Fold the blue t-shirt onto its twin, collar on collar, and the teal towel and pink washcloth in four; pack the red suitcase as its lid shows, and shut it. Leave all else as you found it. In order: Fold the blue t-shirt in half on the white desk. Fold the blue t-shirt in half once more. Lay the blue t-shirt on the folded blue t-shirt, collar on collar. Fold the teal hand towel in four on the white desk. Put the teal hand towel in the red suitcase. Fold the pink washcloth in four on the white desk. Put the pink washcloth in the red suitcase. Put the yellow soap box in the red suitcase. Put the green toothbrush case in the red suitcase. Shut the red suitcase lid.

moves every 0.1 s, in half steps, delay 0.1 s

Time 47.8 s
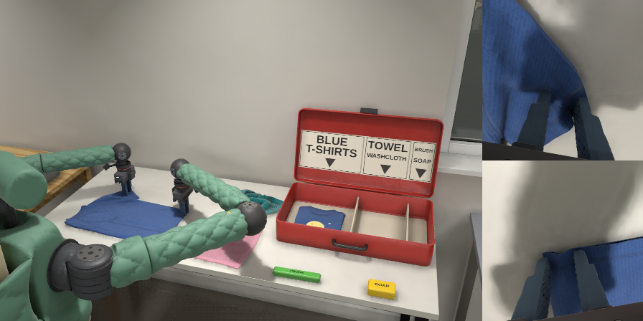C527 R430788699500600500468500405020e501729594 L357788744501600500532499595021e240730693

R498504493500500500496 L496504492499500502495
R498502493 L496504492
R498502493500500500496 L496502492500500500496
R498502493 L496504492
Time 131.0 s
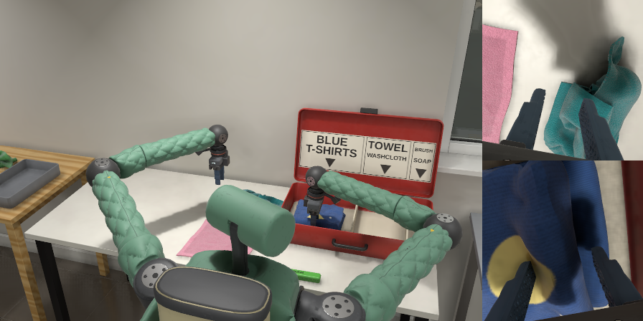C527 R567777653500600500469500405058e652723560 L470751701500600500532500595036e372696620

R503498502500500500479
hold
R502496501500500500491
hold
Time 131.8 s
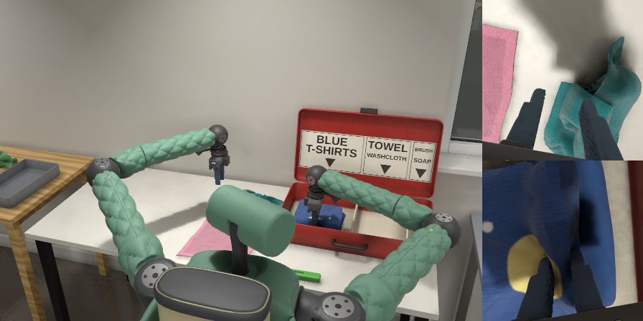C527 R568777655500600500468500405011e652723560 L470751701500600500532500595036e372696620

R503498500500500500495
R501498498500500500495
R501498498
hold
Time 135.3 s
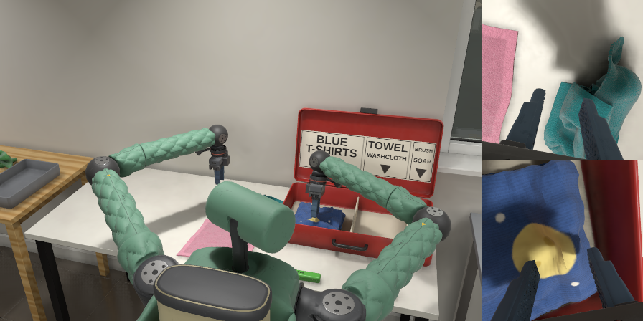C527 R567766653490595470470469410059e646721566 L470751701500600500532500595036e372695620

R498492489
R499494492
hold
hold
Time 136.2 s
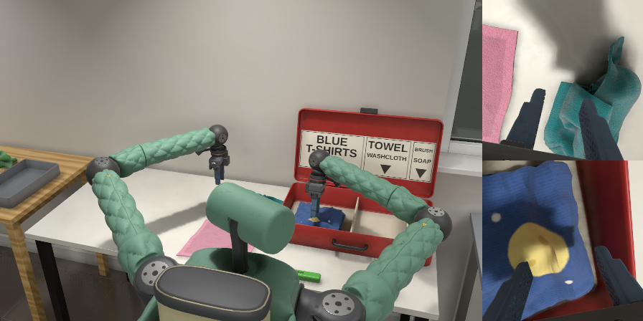C527 R566762653491596474470472409064e646720566 L470752701500600500532500595036e372696620

R480436550523500492500
R469452562522500494500
R459472572516500495500e440484547
R452490574512500497486e428492556
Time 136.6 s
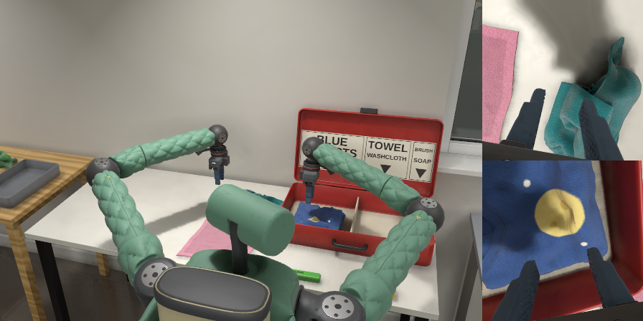C527 R560753666496599488469487406050e638713572 L470751701500600500532500595036e372696620

R449496574510500497500e422498557
R449500574510500497500e417502558
R449498574508500499500e414500555
R448500573508500499500
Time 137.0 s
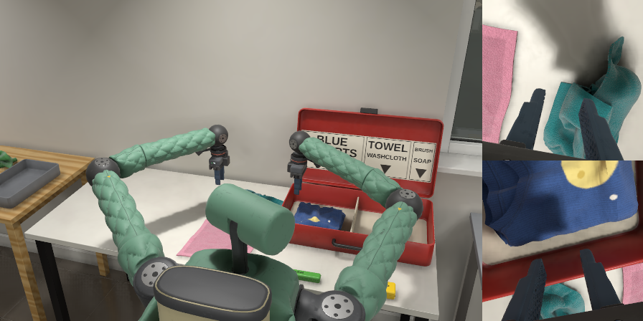C527 R549753682497600493469493405036e623711582 L470751701500600500532500595036e372696620

R449500572507500498500
R449502572508500496500
R452502571510500497500
R460502560
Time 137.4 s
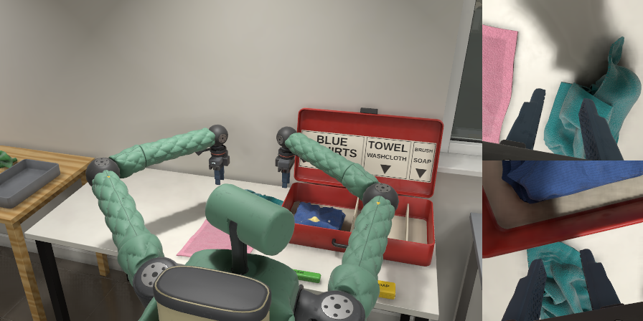C527 R538753698499600498468498405036e606711591 L470751701500600500532500595036e372696620

R473500540506500499500e427502530
R486498519
hold
hold
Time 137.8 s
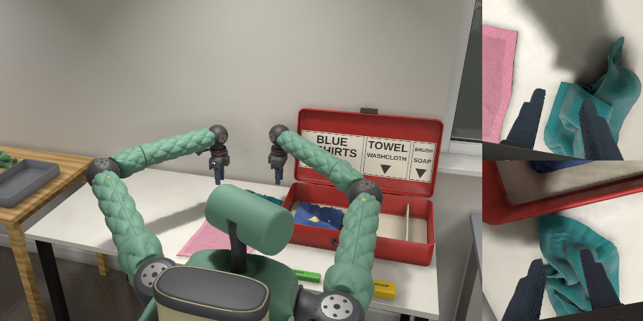C527 R534754703500600500468500405036e599710594 L470751701500600500532500595036e372696620

hold
R501498498
hold
R502496497500500500540
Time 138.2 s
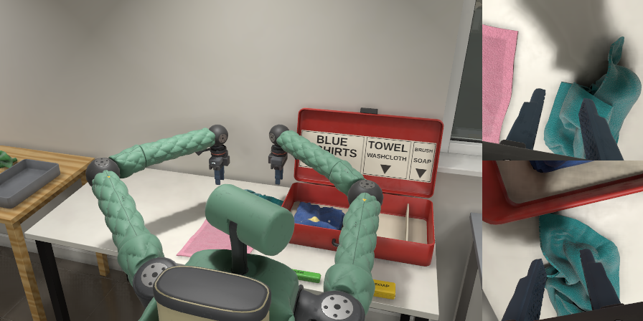C527 R534754704500600500469500405036e599710594 L470751701500600500532500595036e372696620

R509496492500508500540
R517496488500516500540
R529494482500526500540
R540492477500534500529
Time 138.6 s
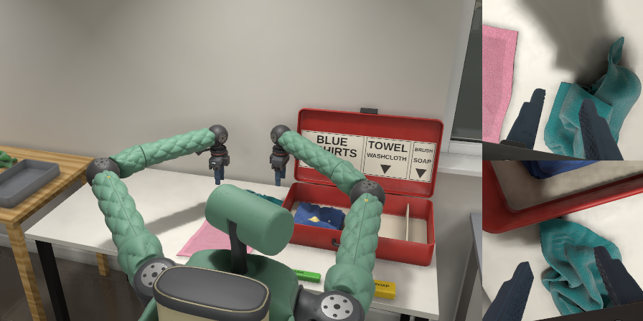C527 R537754702500600500459500409079e603710592 L470751701500600500532500595036e372696620

R544492475500538500500
R542494474500540500500
R539494474500538500500e526506489
R542494474500540500500e527502488
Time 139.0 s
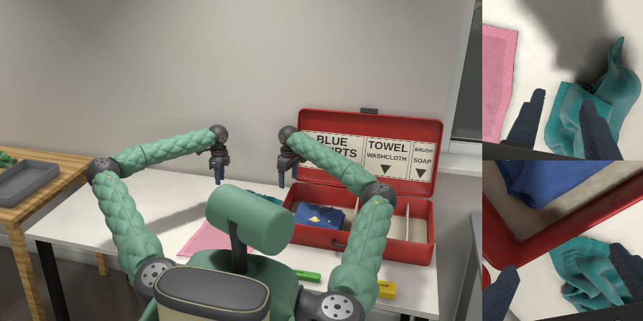C527 R546753697500600500435501424092e612710588 L470751701500600500532500595036e372696620

R541492476499538502500
R542494474499540502500
R542494477500540500500
R538496476500538500500
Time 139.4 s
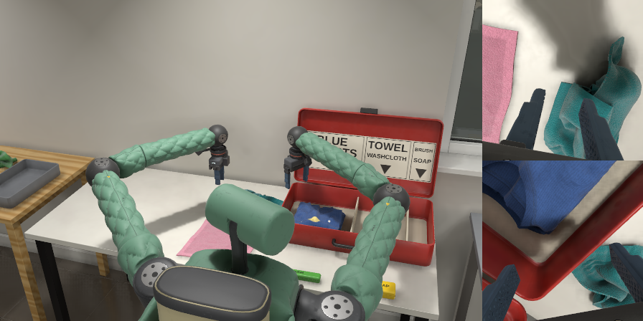C527 R554752692500600500417500445092e620710584 L470751701500600500532500595036e372696620

R538496476500538500500
R537498478500538500500e518502489
R538504479500538500500
R537508478500538500500
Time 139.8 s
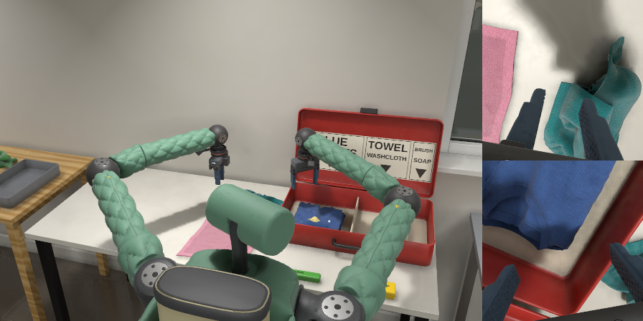C527 R562753688500600500405500470092e627709579 L470751701500600500532500595036e372696620

R537516478499538502500
R537522478499538502500
R534526478500538500500
R530526480500538500500
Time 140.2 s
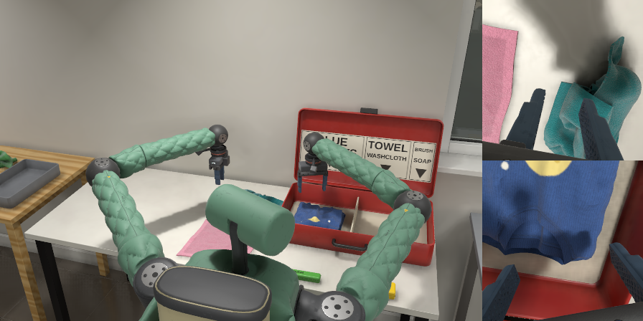C527 R569757684500600500400500497092e634712575 L470751701500600500532500595036e372696620

R528524483500540500500
R526528485500538500500e509516494
R521538488500530500500
R519550492500524500500
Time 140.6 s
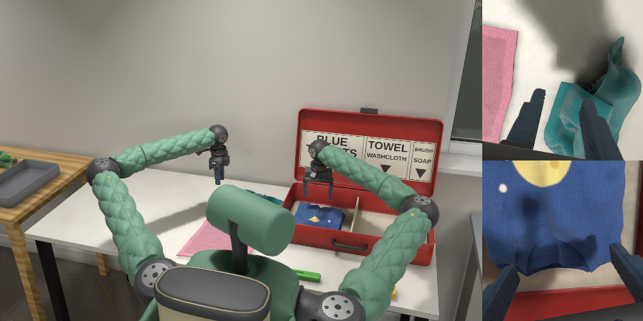C527 R574764681500600500403500523092e639714572 L470751701500600500532500595036e372697620

R512550497500516500500
R506542499500510500500
R501520498
hold
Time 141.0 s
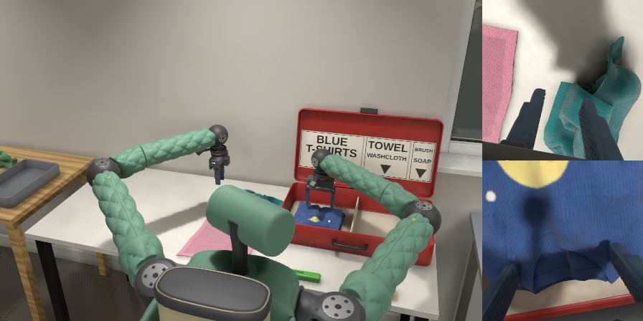C527 R576773681500600500405500531092e640719571 L470751701500600500532500595036e372696620

hold
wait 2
R501498498
R501500498
R500502497
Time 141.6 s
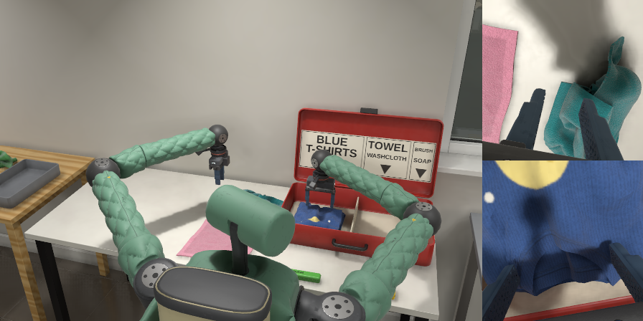C527 R576773681500600500405500531092e640719571 L470751701500600500532500595036e372696620

R500504497
R501506498
R501504498
R501504498
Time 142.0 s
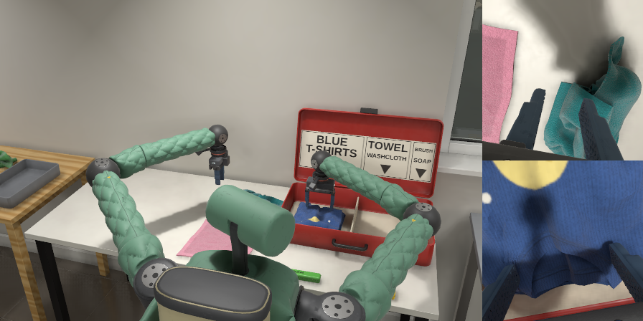C527 R576775681500600500405500531092e640720571 L470751701500600500532500595036e372696620

R500504497
R501504496
R502504497
R501504498
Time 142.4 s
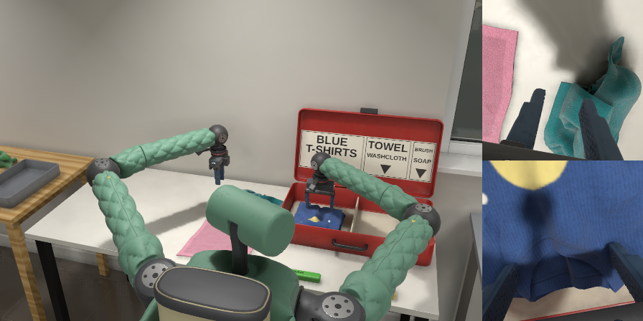C527 R576776681500600500405500531092e640721571 L470751701500600500532500595036e372696620

R501504498
R500502497
R500504497
R500504497
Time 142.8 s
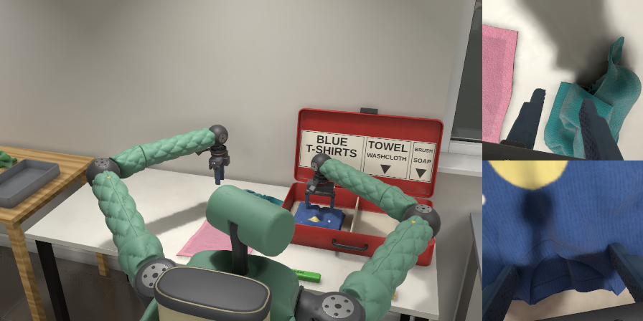C527 R576778681500600500405500531092e640722571 L470751701500600500532500595036e372696620

R501504498
R502504497
R502504497e489506512
R501504498 Le513504510
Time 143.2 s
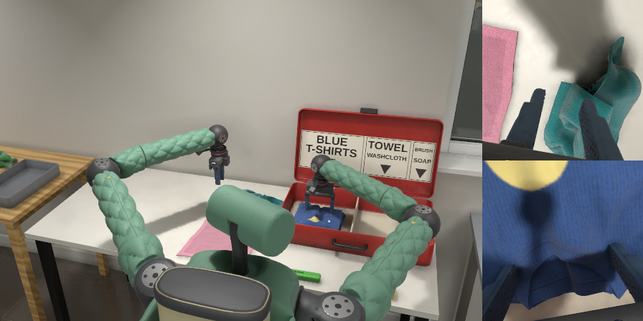C527 R576779681500600500405500531092e640722571 L470751701500600500532500595036e372696620

Re486506512
R501504496
hold
hold
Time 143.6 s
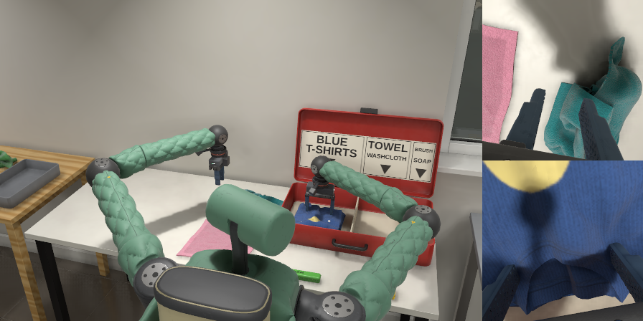C527 R576780681500600500405500531092e640722571 L470751701500600500532500595036e372696620

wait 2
R501500498
R501502498
R500502497
R500502497
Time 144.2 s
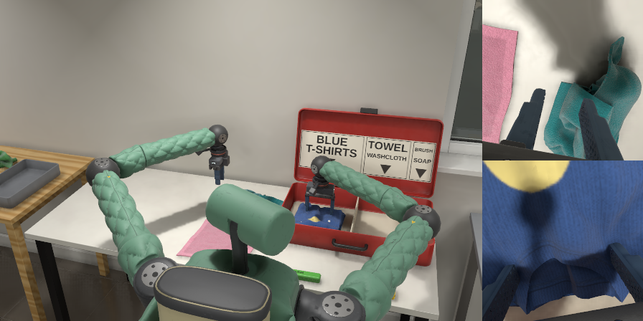C527 R576781681500600500405500531092e640722571 L470751701500600500532500595036e372696620

hold
R501496498
hold
R502496497
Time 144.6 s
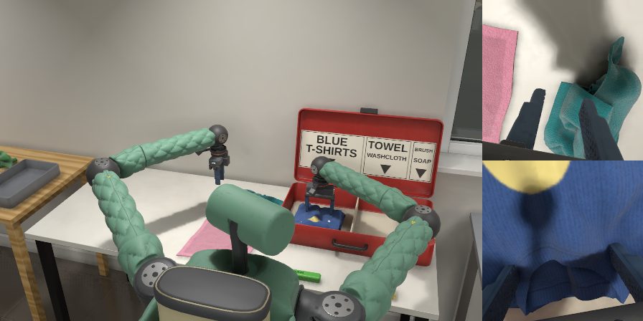C527 R576781681500600500405500531092e640722571 L470751701500600500532500595036e372696620

hold
hold
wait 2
R503498500
R505498504500500500503
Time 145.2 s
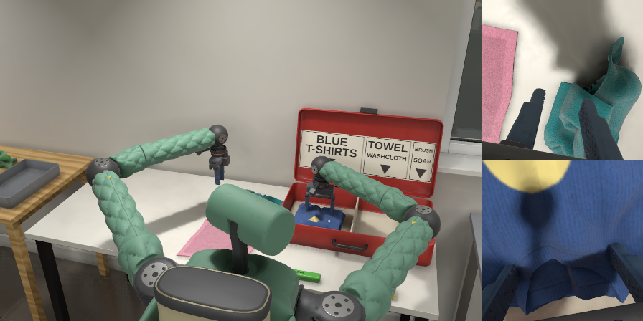C527 R576781681500600500405500531092e640722571 L470751701500600500532500595036e372696620

R505498506
R505498506
R505498504
R505496504500500500503
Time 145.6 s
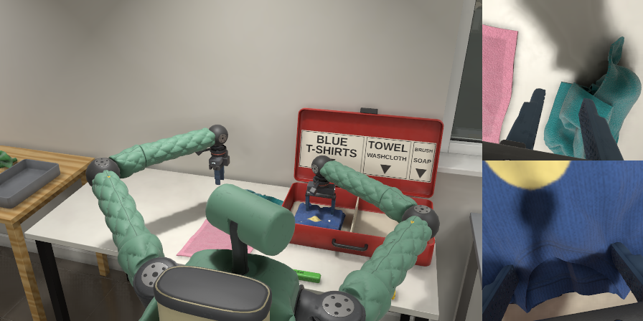C527 R577781683500600500405500531095e639723572 L470751701500600500532500595036e372696620

R505496506
R505496506
R506498505
R506498505502500501503
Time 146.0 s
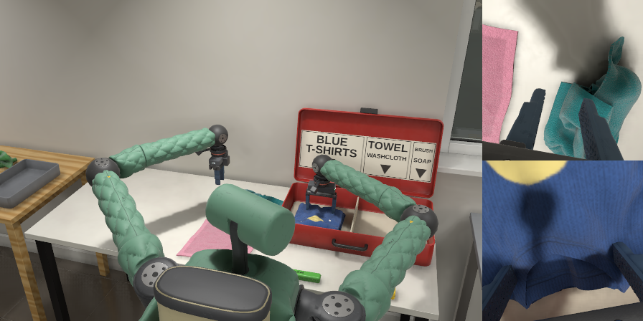C527 R578781685500600499405500531098e638723573 L470751701500600500532500595036e372696620

R506498505
R505498504
hold
hold
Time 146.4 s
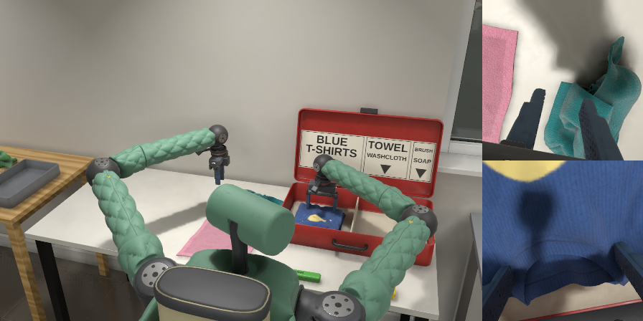C527 R579781686500600500405500531101e638723573 L470751701500600500532500595036e372696620

R501496498
hold
hold
R501498498
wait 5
R498498499
hold
hold
hold
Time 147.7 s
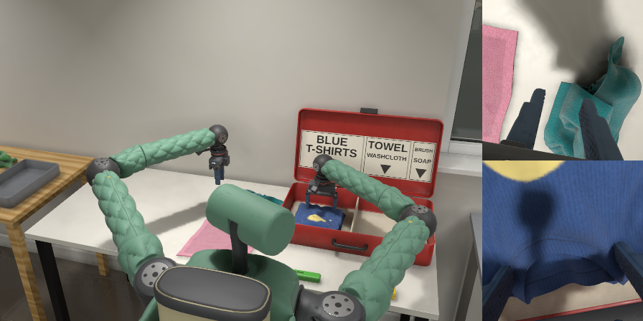C527 R578781686500600500405500531101e638723573 L470751701500600500532500595036e372696620

R502480497500498500490 L502498497500494500496
R501460496500494500490 L502498497500488500500
R498438496501490498490 L504500495500482500500
R496424495501488498487e483470512 L505500494500476500500
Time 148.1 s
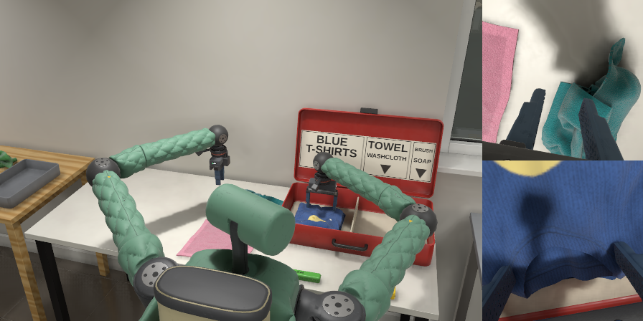C527 R578776686500600500404500529091e638720573 L471752701500600500526500596032e372696620

R491414498500486500500e479460512 L506502492500472500500
R486420502500484500460 L508502493500472500500
R478446506500476500460 L508506493500472500500
R473468510500470500466 L509504494500472500500e520500513
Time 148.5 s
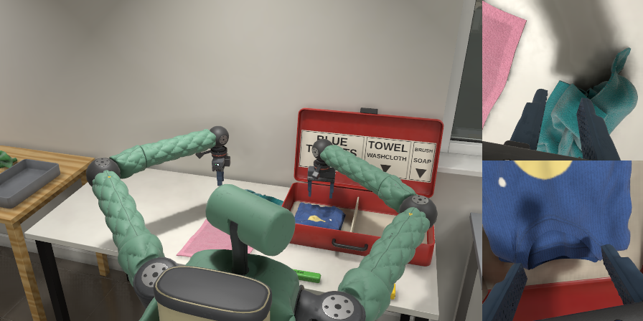C527 R576760686500600500402500518055e635712574 L472753700500600500507500600032e372697620

R470484510500464500500 L509504494500472500500e519500512
R470488513500464500500 L512502494500472500500e520502513
R468490513500462500500 L510504493500470500500e520504513
R464492515500462500500 L509504494500470500500
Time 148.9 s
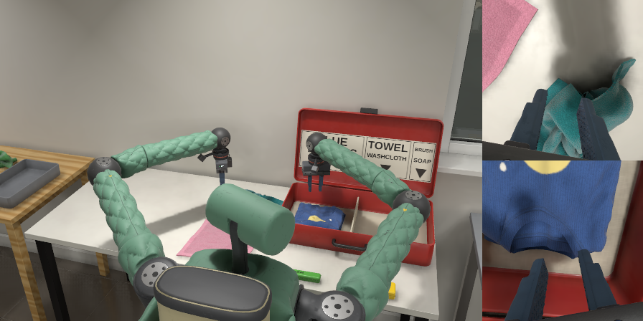C527 R570757689500600500400500493032e630711578 L474755699500600500486500599032e374695621

R462492514502462501500 L509504494502472501500
R461494516502462501500 L510506493502472501500
R464494515500462500500 L512506494500470500500
R461494516501462498500 L512506494500470500500
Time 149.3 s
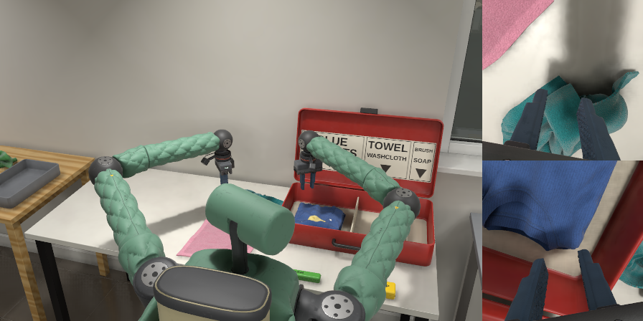C527 R562756693500600500406500465032e623712583 L475756699500600500466500594032e375696621

R461494516501462498500 L511504496500472500500
R461494516502462501500e448506529 L510504493500472500500e522500511
R461494516502462501500e448506529 L512504494500470500500
R464494515500464500500e445504526 L512504494500472500500
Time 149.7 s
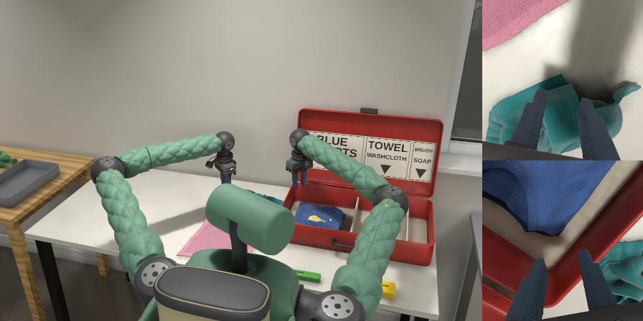C527 R553756697500600500419500441032e615711587 L477758698500600500447500585032e376694622

R465496514500462500500 L511506496500472500500
R466496515500462500500 L508508496500472500500
R470496513500462500500 L509504494500470500500
R469498512502462501500 L510506493500470500500
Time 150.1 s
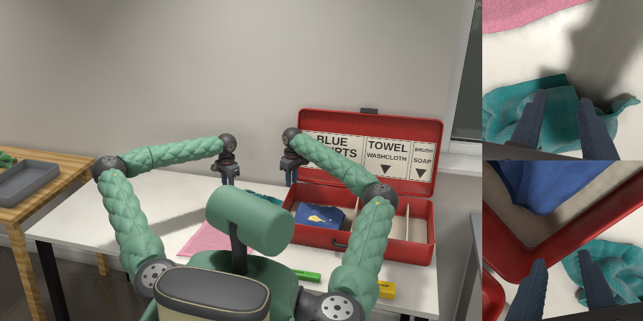C527 R546755701500600500438500421032e608711590 L480760698500600500430500572032e377695622

R471502516502468501500 L514512495500468500500e522504514
R467508520500474500500 L519520494500466500500
R473516520500476500500 L522528494502464501500
R484524515500478500500 L519536494502464501500
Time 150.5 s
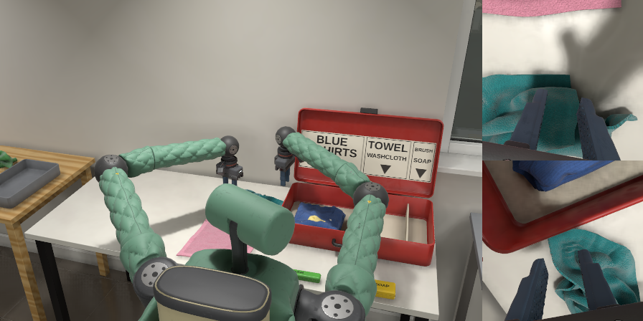C527 R539757705500600500457500410032e600712594 L482764697500600500415500553032e380695624

R492536511502482501500 L518536496500470500500
R494550508503488500500 L515538496500476500500e524518515
R498564503501494498500 L510538497e522518514
R498568499 L507534498501496498500
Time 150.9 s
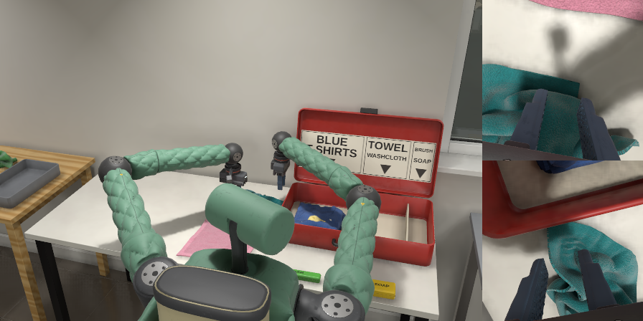C527 R537766707500600500468500405032e598718595 L486773697499600500406500535032e382697626

R500564497e478542509 L501528498
R501546498e480532507 L501520498500500500500
R502520497502500501500e482522507 L501510498e519510512
Le519504512
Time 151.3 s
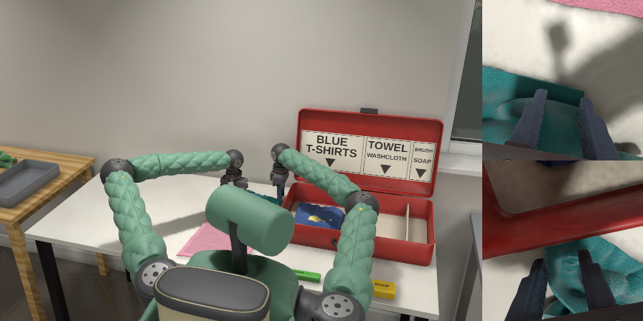C527 R537779708500600500468500405032e598723595 L486779697500600500406500535032e383700626

R502496497
hold
hold
hold
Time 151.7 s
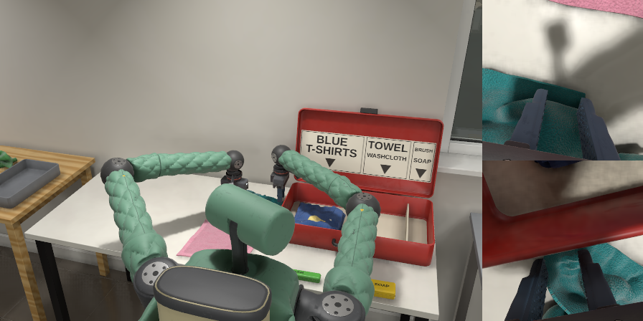C527 R537779707500600500468500405032e598723595 L486779697500600500406500535032e383699626

hold
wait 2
R502494497
hold
hold
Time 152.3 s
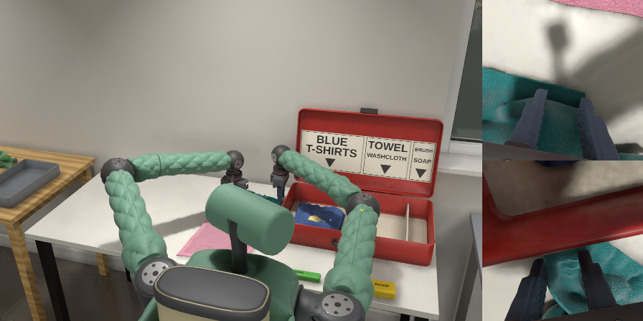C527 R537779707500600500468500405032e598723595 L486779697500600500406500535032e383699626

hold
R500498497 L502498497
R500502497 L502500497
R501506496 L501504498
R501506496 L501506498
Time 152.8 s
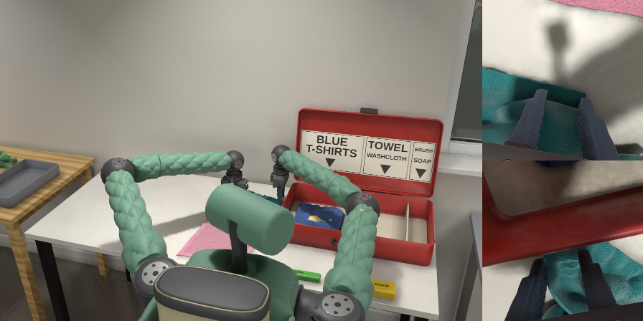C527 R537779707500600500468500405032e598724595 L486779697500600500406500535032e383700626

R499506494 L501508498
R498508496 L501508498
R501510496 L501508498
R501508496 L501506498
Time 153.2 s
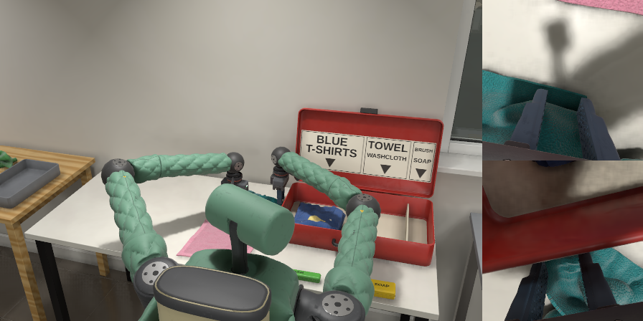C527 R537782707500600501468500405032e599725595 L486782697500600500406500535032e383701627

R501508496 L502506497
R499508494 L502508497
R499508494 L501508498
R499508494 L501508498
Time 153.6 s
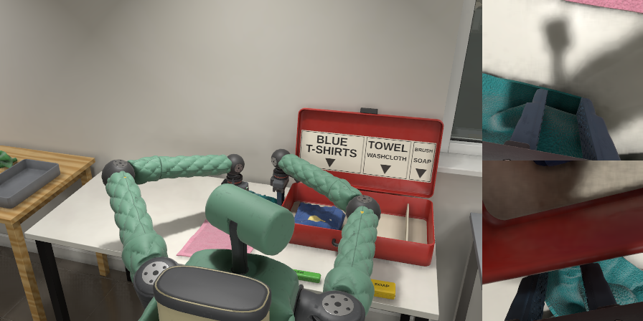C527 R537784707500600501468501405032e599726595 L486784697500600500406500535032e383702627

R500510497 L501508498
R500508497 L501508498
R500506497498500499500 L501506498
R501502496
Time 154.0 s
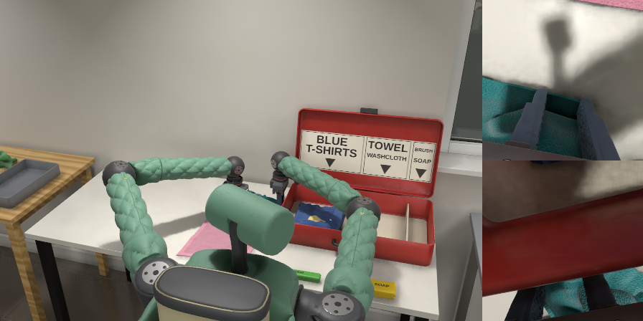C527 R536786707500600500468500405032e599728595 L486787697500600500406500535032e384703628

hold
hold
hold
L501496498
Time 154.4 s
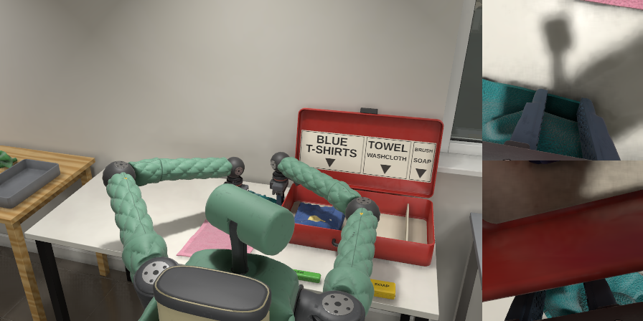C527 R536787706501600500468500405032e598728595 L487787697500600500406500535032e384703628

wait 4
L500498497
R500500497 L498500499
R500502497 L500502500
R500504497 L501502498500500500497
R502504497 L502504497500500500508
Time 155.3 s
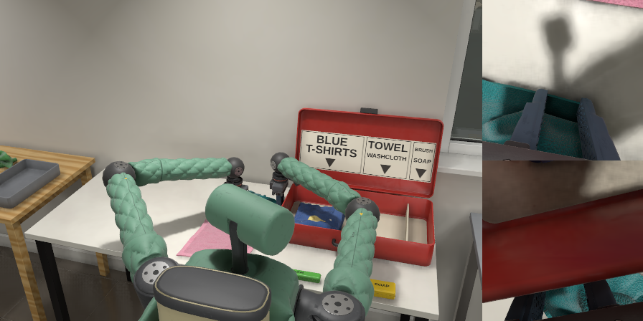C527 R536788706501600500468500405032e598728595 L486788697500600500406500535032e384704628

R502504497
R501504498 L500502497
R501504498 L500504497
R501504498500500500494 L500504497500500500496
